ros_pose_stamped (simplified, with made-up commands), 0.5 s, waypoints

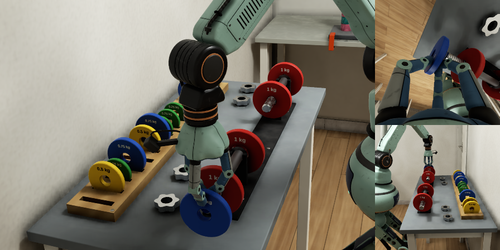R 284 422 125, -1 1 -100, 0 -100 -1, 6, tips 0 -18 146, 4 6 143, -6 6 142. Base. Camera 0 1163 635, 35 -84 -42, -93 -36 -6
pose: {position: {x: 0.2841, y: 0.4225, z: 0.1250}, orientation: {x: -1.000, y: 0.000, z: 0.003, w: 0.003}}
gripper: {position: 0.0064}
thumb: {thumb_x: 0.0000, thumb_y: -0.0181, thumb_z: 0.1455}
index: {index_x: 0.0038, index_y: 0.0058, index_z: 0.1433}
middle: {middle_x: -0.0062, middle_y: 0.0059, middle_z: 0.1420}
base: {forward: 0.0000, left: 0.0000, turn_left: 0.000}

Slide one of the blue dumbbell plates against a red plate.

pose: {position: {x: 0.2949, y: 0.3945, z: 0.1200}, orientation: {x: -1.000, y: 0.003, z: 0.004, w: 0.006}}
gripper: {position: 0.0199}
thumb: {thumb_x: 0.0000, thumb_y: 0.0079, thumb_z: 0.1299}
index: {index_x: -0.0219, index_y: -0.0125, index_z: 0.1184}
middle: {middle_x: 0.0174, middle_y: -0.0103, middle_z: 0.1211}
base: {forward: -0.0003, left: 0.0003, turn_left: 0.000}
